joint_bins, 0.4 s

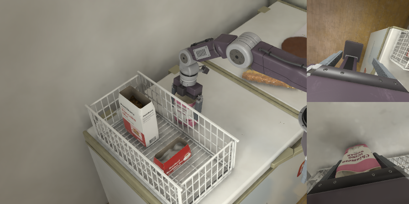R joints 84 77 49 12 54 85, 157 -691 66, 17 2 -99, -6 100 1, 110. L joints -48 12 110 0 58 48, 276 -54 324, 0 0 -100, 0 -100 0, 110. Torso joints 781. Camera 865 88 1189, -41 -58 -71, -75 66 -10

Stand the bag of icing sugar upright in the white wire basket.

127 126 133 128 124 128 246 128 128 128 128 128 128 255 128
